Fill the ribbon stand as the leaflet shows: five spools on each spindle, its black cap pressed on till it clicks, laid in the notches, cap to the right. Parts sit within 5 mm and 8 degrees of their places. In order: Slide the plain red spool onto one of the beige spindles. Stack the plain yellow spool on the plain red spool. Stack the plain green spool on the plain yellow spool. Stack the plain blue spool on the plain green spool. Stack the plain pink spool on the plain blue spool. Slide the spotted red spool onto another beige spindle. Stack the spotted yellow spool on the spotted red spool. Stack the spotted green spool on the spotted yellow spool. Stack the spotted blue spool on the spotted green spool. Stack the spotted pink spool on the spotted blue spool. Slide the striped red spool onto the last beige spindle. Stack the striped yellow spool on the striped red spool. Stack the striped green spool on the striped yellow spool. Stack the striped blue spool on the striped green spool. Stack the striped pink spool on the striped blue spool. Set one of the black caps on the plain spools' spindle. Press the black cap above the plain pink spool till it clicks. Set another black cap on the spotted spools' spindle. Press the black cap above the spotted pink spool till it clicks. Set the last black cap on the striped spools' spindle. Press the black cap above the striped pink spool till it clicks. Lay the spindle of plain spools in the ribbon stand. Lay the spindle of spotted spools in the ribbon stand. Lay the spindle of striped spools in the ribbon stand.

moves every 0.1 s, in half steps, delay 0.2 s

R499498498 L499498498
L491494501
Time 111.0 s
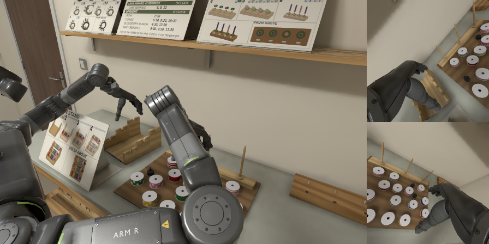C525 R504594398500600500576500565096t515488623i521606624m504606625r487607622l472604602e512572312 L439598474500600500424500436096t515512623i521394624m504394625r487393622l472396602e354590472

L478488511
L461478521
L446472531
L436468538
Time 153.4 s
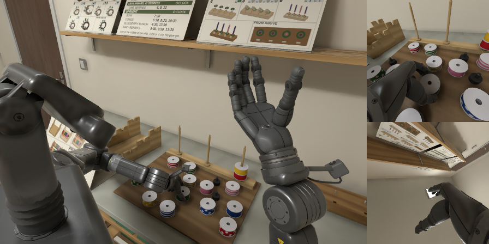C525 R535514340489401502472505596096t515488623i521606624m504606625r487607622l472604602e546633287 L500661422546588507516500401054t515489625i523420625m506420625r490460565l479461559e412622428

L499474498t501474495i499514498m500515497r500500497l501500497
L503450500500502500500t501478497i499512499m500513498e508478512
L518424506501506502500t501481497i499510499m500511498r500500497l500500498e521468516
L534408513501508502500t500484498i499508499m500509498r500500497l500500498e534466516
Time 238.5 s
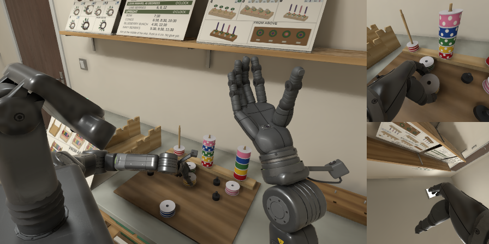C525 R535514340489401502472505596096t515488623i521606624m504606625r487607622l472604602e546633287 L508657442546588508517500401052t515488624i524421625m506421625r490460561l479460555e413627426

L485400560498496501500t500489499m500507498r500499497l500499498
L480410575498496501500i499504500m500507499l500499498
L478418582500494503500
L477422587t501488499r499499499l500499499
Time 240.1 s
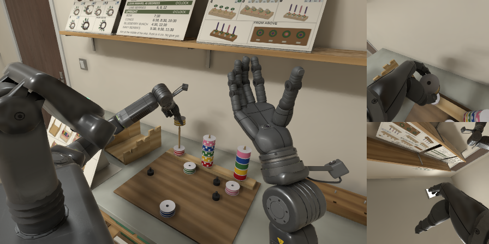C525 R535514340489401502472505596096t515488623i521606624m504606625r487607622l472604602e546633287 L495611495543590511526499403053t515489624i524421625m506421626r490457556l478458551e417603435

L500502497501500504500
L500506497499500508500
L502514496
L500520497
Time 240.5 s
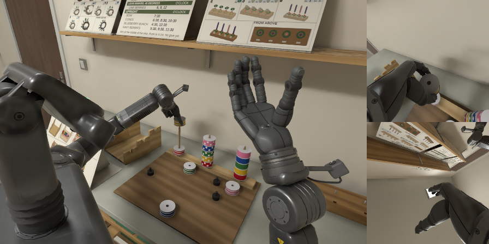C525 R534514340489401502472505596096t515488623i521606624m504606625r487607622l472604602e546633287 L495612494541590511526500404053t515489624i524421625m506421626r490457556l478458551e417603435

L497526497
L497524497500500500500
L500516497
L500504497
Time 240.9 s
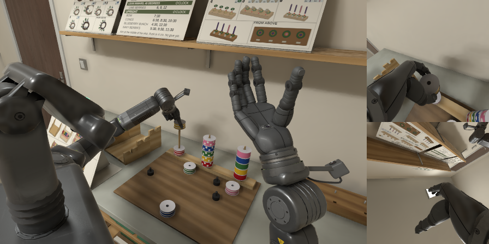C525 R535514340489401502472505596096t515488623i521606624m504606625r487607622l472604602e546633287 L495616494540591511527500404053t515489624i524421625m506421626r490457556l478458551e417605435

hold
hold
hold
L500516497
L500540497
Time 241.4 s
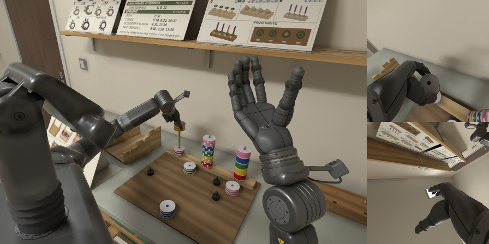C525 R535514340489401502472505596096t515488623i521606624m504606625r487607622l472604602e546633287 L495618494539591511526500404053t515489624i524421625m506421626r490457556l478458551e416606434

L500570497e482520494
L499586498
L499594496
L499588496
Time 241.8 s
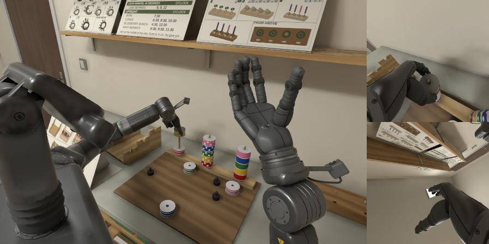C525 R535514340489401502472505596096t515488623i521606624m504606625r487607622l472604602e546633287 L495628495539591511526500404053t515489624i524421625m506421626r490457556l478458551e415608434

L499568496
L500542497
L500518497
Lt501488499i499504500m500508498
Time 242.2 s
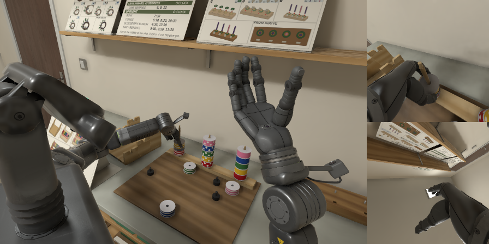C525 R535514340489401502472505596096t515488623i521606624m504606625r487607622l472604602e546633287 L495645494539591511526500404053t515489624i524421625m506421626r490457556l478458551e412614432

hold
hold
L499498498t500494500i500502500m500504499
L497496497t499500500i501500500m500500501
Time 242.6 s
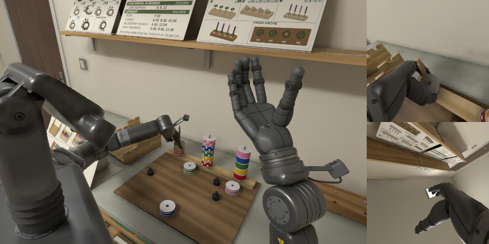C525 R535514340489401502472505596096t515488623i521606624m504606625r487607622l472604602e546633287 L495646494539591511526500404053t516489624i524421625m506421625r490457556l478458551e412615431

L486482493t500501500i500499500m500499500
L474464488t500501500i500498500m500498500
L457446477t500502500i500497500m500498500
L448444463t500503500i500497500m500497500
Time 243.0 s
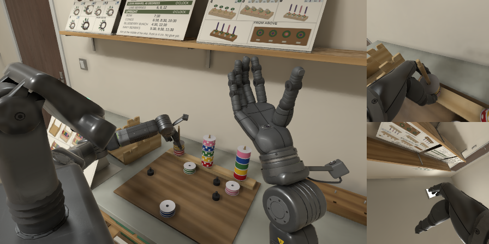C525 R535514340489401502472505596096t515488623i521606624m504606625r487607622l472604602e546633287 L494645494539591511526500404056t515491624i524420625m506419626r490457556l478458551e411615431

L463472437499496498500t500507500i500492500m500491500r500500503l500502503e445476497
L486510415500490497500t500512500i499487500m500486499r500501504l500501503
L508538404500488497500t500514500i499487500m500484499r500502507l501502506
L522544405502488496500t500509500i500490500l500500504
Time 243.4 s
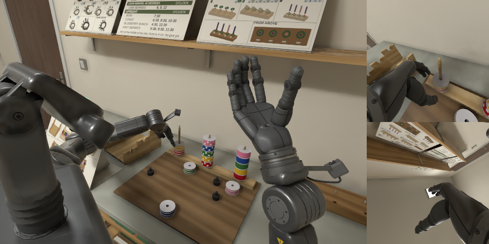C525 R534514340489401502472505596096t515488623i521606624m504606625r487607622l472604602e546633287 L486638485540591512528500404067t515496624i524413626m506413626r490458558l478459552e400610431

L541544415502486496500i500494500r500500503l500500503
L558540430500486497500r500500502l500500502
L579530457500486497500r500500502e591548493
L587518482502488496500e597534494
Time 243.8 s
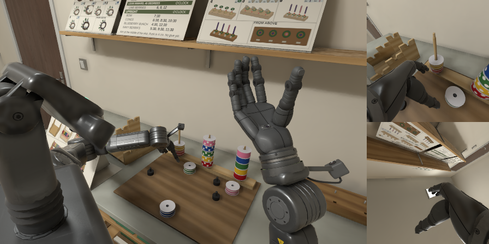C525 R534514340489401502472505596096t515488623i521606624m504606625r487607622l472604602e546633287 L491646468541589517538500407092t515507625i524400626m506400625r490459563l478460557e401615429

L571506497502490496500r500500502l500500501
L545500504502494499500
L522496505502496499500l501501501
L511496501
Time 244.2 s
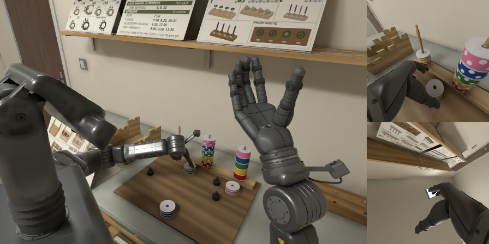C525 R535514340490401502472505596096t515488623i521606624m504606625r487607622l472604602e546633287 L506650465542588521545500411092t515507625i524400626m506400625r490459566l478460559e419623428

hold
hold
hold
L500510497t500495500i500505500m500506501
L502526499t500489500i500510500m500512501
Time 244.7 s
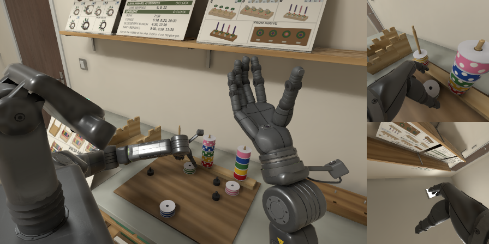C525 R534514340489401502472505596096t515488623i521606624m504606625r487607622l472604602e546633287 L509650465542588522546500411092t515507625i524400626m506400625r490459566l479461559e423624428

L502542499t500489500i500510500m500512500
L500548500t499490500i500510500m500511500
L500540497t499490500i500510500m500512500
L500524497t500490500i500510500m500505500
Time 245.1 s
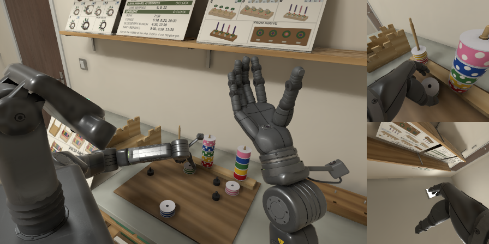C525 R535514340489401502472505596096t515488623i521606624m504606625r487607622l472604602e546633287 L509656466542588521546500411070t516496625i524410626m506411626r490459566l479461559e423626427

L500508497i500503500m500505500
Lt500503500m500501500
Lt500491499i500505499m500508498r500500498l500500499
Lt501478497i499512499m500514497r500500497l500500497
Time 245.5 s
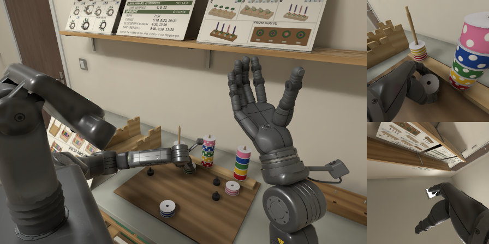C525 R535514340489401502472505596096t515488623i521606624m504606625r487607622l472604602e546633287 L509661466542588522546500411056t515489625i524419626m506418626r490459566l479461559e423628425

Lt502467493i499516497m500517495
L497494497t501471494i499512498m500515496r500500497l501500497
L497474497500502500500t501473495i499513498m499516497r500500497l501499498
L499448498500504500500t500477496i499511498m499514497l501499498e498476513
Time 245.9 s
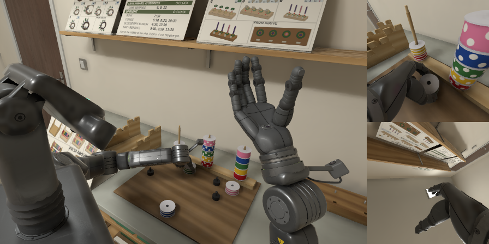C525 R535514340489401502472505596096t515488623i521606624m504606625r487607622l472604602e546633287 L509661466542588522546500411052t516488625i524422625m506420625r490460563l479461557e423628425

L498416504498506501500t500481497i499509499m500512498r500500497l500500498
L495394510498510501500t500484498i499507499m500511498l500500498
L488384523500510503500t501487499i499506500m500509499r500500497l500500498
L485386531501510502500t501488499i499505500r500499497l500499498
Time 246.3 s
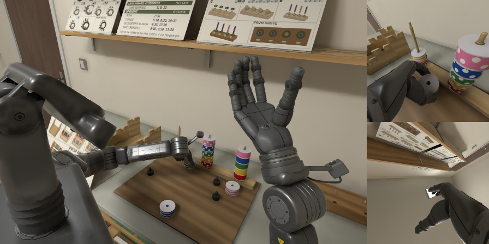C525 R535514340489401502472505596096t515488623i521606624m504606625r487607622l472604602e546633287 L509650466542589520543500410053t514488624i524422625m506420625r490460560l479460554e422624427

L480390538500510500500t501489499i499504500m500508499e492446522
L477394541498510501500l500499499
L475396548500510503500r499499499l500499499
L473402554500510503500
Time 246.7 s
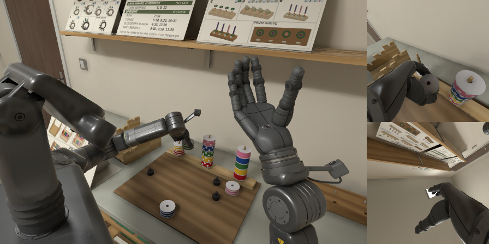C525 R535514340489401502472505596096t515488623i521606624m504606625r487607622l472604602e546633287 L506627473543589516536500407054t515489624i523421626m506420626r490459557l479459552e421615432

L466426568500510500500
L462456576500510500500t500487499r500499499
L466484568500508500500
L475498548
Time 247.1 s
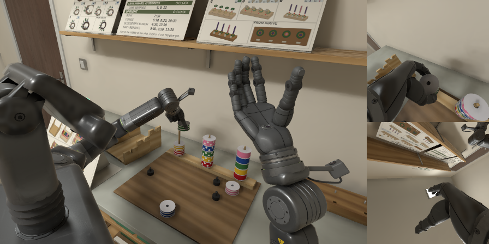C525 R535514340489401502472505596096t515488623i521606624m504606625r487607622l472604602e546633287 L500611486542590512529499404054t515489624i523421626m506420626r490458556l478459551e420605434

L487504522
L494500505503500500500
hold
hold
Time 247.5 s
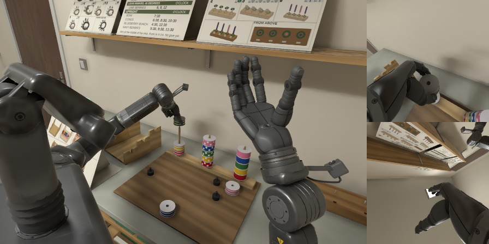C525 R534514340489401502472505596096t515488623i521606624m504606625r487607622l472604602e546633287 L495611495543590511526499404054t515489624i523421626m506420626r490457556l478458551e417604435

L500498497
L500500497
L503504497501500502500
L505510496
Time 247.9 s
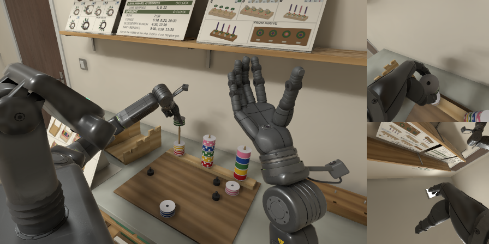C525 R535514340489401502472505596096t515488623i521606624m504606625r487607622l472604602e546633287 L495611495543590512526500404054t515489624i523421626m506420626r490457556l478458551e417604435

L502518496e492502499
L499524496
L497526497
L500522497
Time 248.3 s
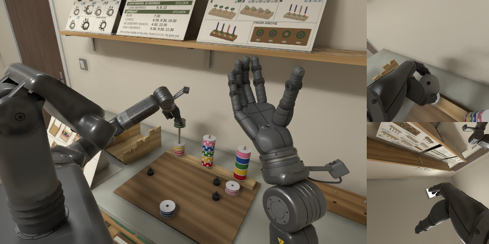C525 R535514340489401502472505596096t515488623i521606624m504606625r487607622l472604602e546633287 L496614495542590512526501404054t515489624i523421626m506420626r490457556l478458551e417604435

hold
L500500497
hold
hold
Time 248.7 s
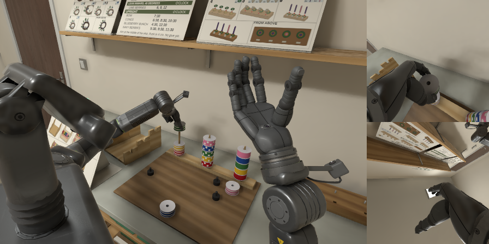C525 R535514340489401502472505596096t515488623i521606624m504606625r487607622l472604602e546633287 L496618495542590512526501404054t515489624i523421626m506420626r490457556l478458551e415606434

L499520496
L499546496
L499576498
L499588498
L499576498
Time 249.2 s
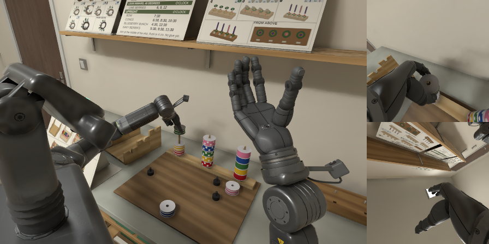C525 R535514340489401502472505596096t515488623i521606624m504606625r487607622l472604602e546633287 L496624494542590512526500404054t515489624i523421626m506420626r490457556l478458551e414608434

L500548497
L499522496
L499506496
hold
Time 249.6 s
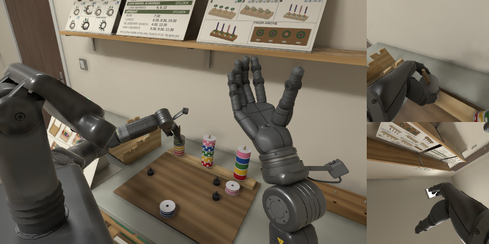C525 R535514340489401502472505596096t515488623i521606624m504606625r487607622l472604602e546633287 L496639495542590512526500404054t515489624i523421626m506420626r490457556l478458551e412613432

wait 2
L500498497t500494500i500502500m500504499
L497496497t500499500i500501500m500501500
L486480493t500501500i500499500m500499500
L471460488t500501500i500498500m500498500
L454444471t500502500i500497500m500497500e450468503
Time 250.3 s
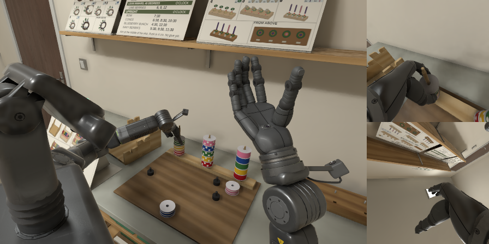C525 R535514340489401502472505596096t515488623i521606624m504606625r487607622l472604602e546633287 L496639495542590512526501404055t515490624i524421626m506420626r490457556l478458551e411613432

L449442452500502500500t500503500i500497500m500497500
L462464430500514500500t500507500i500491500m500492500r500500503l500500502
L483496415499526498500t500512500i500486500m500487500r500501504l500501503
L496516409497534500500t500514500i500484500m500485500r500502507l501502506
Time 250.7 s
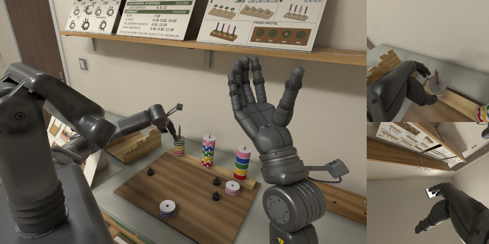C525 R534514340489401502472505596096t515488623i521606624m504606625r487607622l472604602e546633287 L488630490542590512526501404060t515492624i524418626m506417626r490457556l478458551e402608432

L501522408497538500500t500509500m500489499
L502522409499540498500m500495499r500500504l500500503
L500522411499540498500r500500502l500500502
L500520411499540498500r500500502l500500502
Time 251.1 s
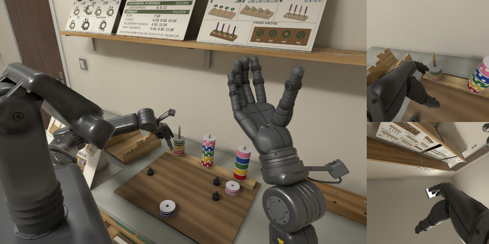C525 R534514340489401502472505596096t515488623i521606624m504606625r487607622l472604602e546633287 L486632472544590503506500400092t514507624i524401626m506401626r490459563l479460556e389604430

L502520409499540498500
L503522411499538498500r500500502
L503522411497538500500
L503520411497538500500l500501501
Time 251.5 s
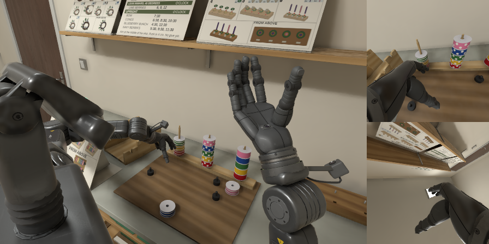C525 R534514340489401502472505596096t515488623i521606624m504606625r487607622l472604602e546633287 L486636454544589490478500402092t515507625i524400626m506400625r490459565l478460559e380596427

L502520412499540498500
L502522412499540498500
L502522412499538498500
L503522411499538498500
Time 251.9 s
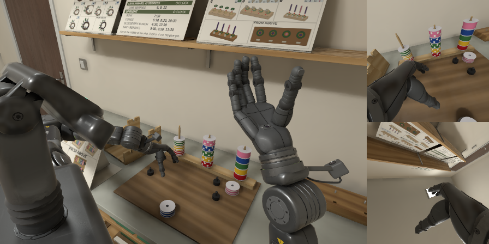C525 R534514340489401502472505596096t515488623i521606624m504606625r487607622l472604602e546633287 L486641435540589478453500412092t515507625i524400626m506400625r490459566l478461560e376591425

L503522411499538498500
L504522412499538498500
L504520415500536500500
L503514435500528500500
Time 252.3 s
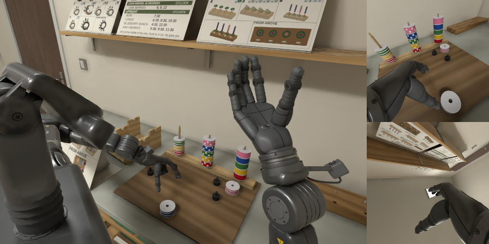C525 R534514340489401502472505596096t515488623i521606624m504606625r487607622l472604602e546633287 L486646417533589468431500428092t515507625i524400626m506400625r490459566l478461560e376591425

L502508456500520500500
L502504477
L502502487500504500500
L500500494500502500500
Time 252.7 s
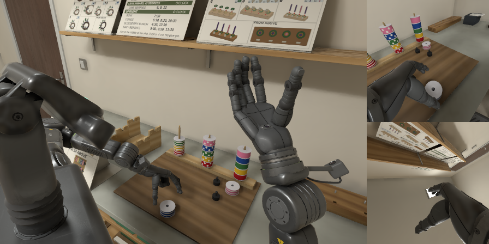C525 R534514340489401502472505596096t515488623i521606624m504606625r487607622l472604602e546633287 L486649404526588462418500443092t515507624i524400626m506400625r490459566l478461560e377595425

hold
hold
hold
hold
